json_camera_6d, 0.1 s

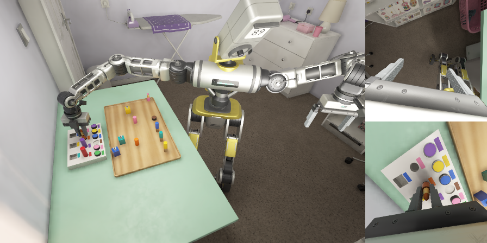R -502 61 981, -3 74 67, 100 -4 9, 19. L 530 15 730, -3 74 67, -99 -12 10, 110. Base. Camera 781, 3 -74 -67
{"right": {"position": [-0.502, 0.061, 0.981], "rotation": [-0.091, -0.667, 0.740, 0.995, -0.040, 0.087], "gripper": 0.019}, "left": {"position": [0.530, 0.015, 0.730], "rotation": [-0.153, 0.658, -0.737, -0.988, -0.123, 0.095], "gripper": 0.110}, "base": [0.000, 0.000, 0.000]}

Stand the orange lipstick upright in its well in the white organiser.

{"right": {"position": [-0.502, 0.065, 0.984], "rotation": [-0.092, -0.668, 0.738, 0.995, -0.039, 0.088], "gripper": 0.000}, "left": {"position": [0.530, 0.015, 0.730], "rotation": [-0.153, 0.658, -0.737, -0.988, -0.123, 0.095], "gripper": 0.110}, "base": [0.000, 0.000, 0.000]}
